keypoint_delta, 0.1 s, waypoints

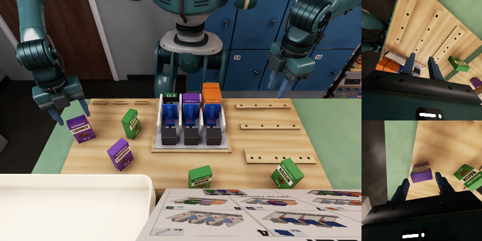R -329 472 420, 0 100 0, 89 0 46, 67. L 270 404 457, 0 100 1, 31 0 -95, 34. Base. Camera 1447, -1 76 65, 100 1 0

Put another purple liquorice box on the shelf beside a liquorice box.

R500522500499500502499501501 L501499500498501498498501499 B500500500
